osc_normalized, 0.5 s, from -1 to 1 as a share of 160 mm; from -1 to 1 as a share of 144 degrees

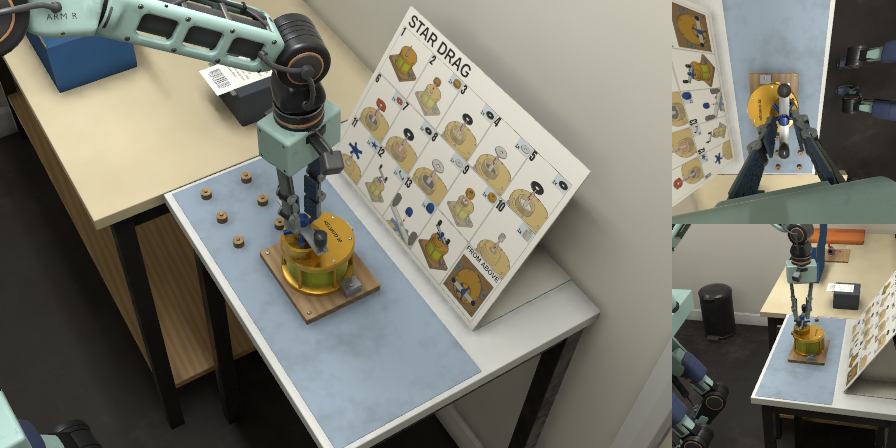R 552 -4 944, 0 -1 -100, -98 -19 0, 28. Base. Camera 116 -679 1857, 38 52 -76, 81 -58 1

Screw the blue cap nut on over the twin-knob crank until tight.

[0.005, -0.002, -0.001, 0.001, -0.001, 0.416, 0.60, 0.000, 0.000, 0.000]
